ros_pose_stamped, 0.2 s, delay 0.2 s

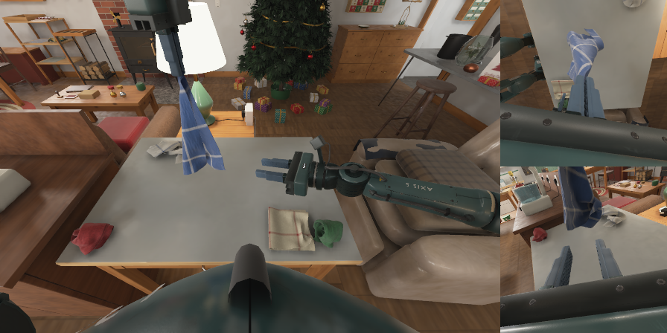R 456 -36 970, 37 91 -20, 93 -38 0, 36. L 530 153 1192, 0 -1 -100, 95 -31 0, 2. Base. Head 0 45. Camera 111 0 1321, 71 0 -71, 0 -100 0
right_pose: {position: {x: 0.4556, y: -0.0362, z: 0.9697}, orientation: {x: -0.642, y: -0.431, z: -0.526, w: 0.354}}
right_gripper: {position: 0.0357}
left_pose: {position: {x: 0.5297, y: 0.1526, z: 1.1924}, orientation: {x: 0.810, y: 0.587, z: -0.004, w: 0.003}}
left_gripper: {position: 0.0020}
base: {forward: 0.0000, left: 0.0000, turn_left: 0.000}
head: {pan: -0.001, tilt: 0.786}

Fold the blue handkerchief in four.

right_pose: {position: {x: 0.4464, y: -0.0160, z: 0.9740}, orientation: {x: -0.654, y: -0.406, z: -0.543, w: 0.337}}
left_pose: {position: {x: 0.5316, y: 0.1576, z: 1.1922}, orientation: {x: 0.745, y: 0.667, z: -0.004, w: 0.003}}
left_gripper: {position: 0.0030}
base: {forward: 0.0000, left: 0.0001, turn_left: 0.000}
